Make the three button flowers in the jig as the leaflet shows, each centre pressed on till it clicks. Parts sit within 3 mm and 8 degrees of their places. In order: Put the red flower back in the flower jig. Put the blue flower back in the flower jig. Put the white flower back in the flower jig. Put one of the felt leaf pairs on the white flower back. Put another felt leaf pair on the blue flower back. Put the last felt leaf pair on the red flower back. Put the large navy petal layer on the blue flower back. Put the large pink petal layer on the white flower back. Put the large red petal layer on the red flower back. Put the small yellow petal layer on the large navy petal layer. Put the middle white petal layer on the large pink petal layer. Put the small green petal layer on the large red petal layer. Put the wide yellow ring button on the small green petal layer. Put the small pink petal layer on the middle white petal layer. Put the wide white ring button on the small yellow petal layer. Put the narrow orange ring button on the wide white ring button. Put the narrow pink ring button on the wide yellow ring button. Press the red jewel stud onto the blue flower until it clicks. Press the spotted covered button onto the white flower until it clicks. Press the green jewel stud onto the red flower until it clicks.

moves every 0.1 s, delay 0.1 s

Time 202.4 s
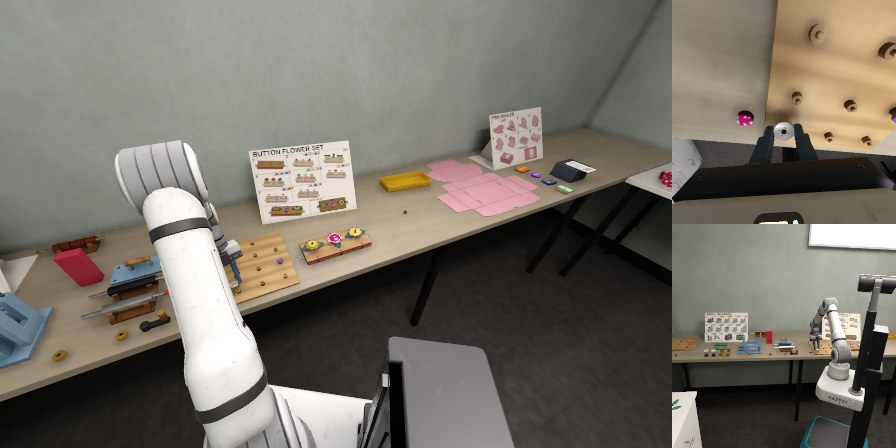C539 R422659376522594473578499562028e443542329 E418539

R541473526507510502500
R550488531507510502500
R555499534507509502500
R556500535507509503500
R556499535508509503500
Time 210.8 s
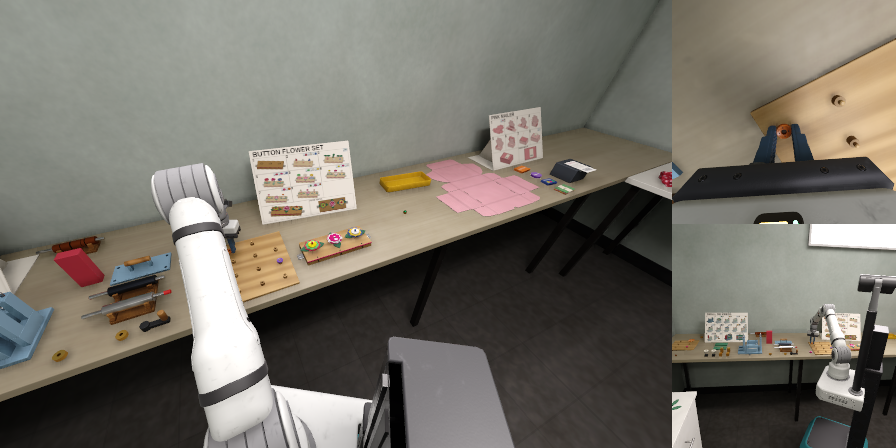C539 R404667416500600500600500503021e438560344 E418539

R503473501500502500500
R516460503500505500500
R531460506500507500500
R548471508500509500500
R559487510499509500500
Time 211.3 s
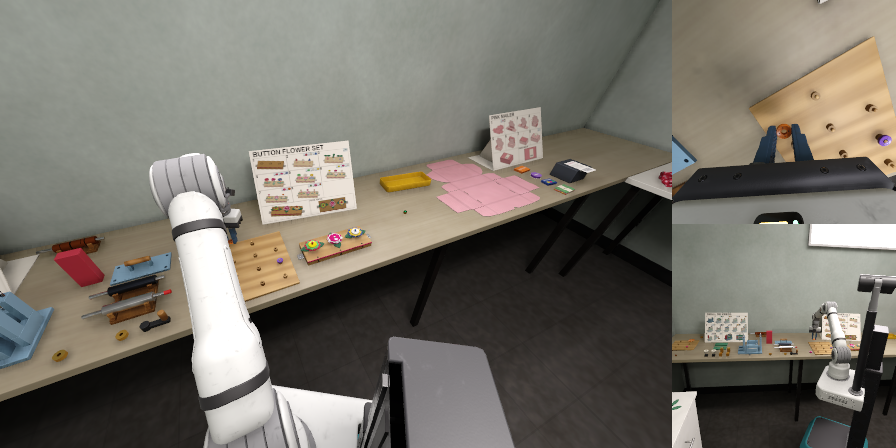C539 R412652418500600500600500496021e446551340 E418539

R565497511499508500500
R566499512500508500500
R566498511501508499500
R566499511500508499500
R566499511500507499500
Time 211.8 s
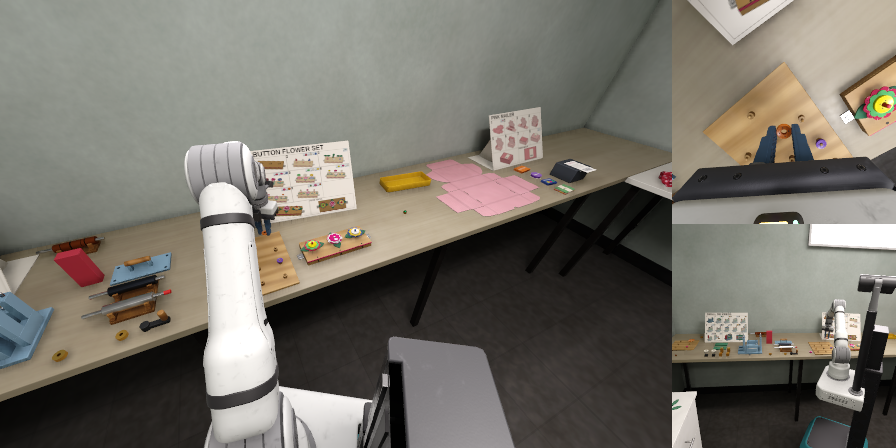C539 R445650423500600500598500481021e462549342 E418539

R566499511500507500500
R566499511500508500500
R565500512500508500500
R565499512500508499500
R565499511500508499500
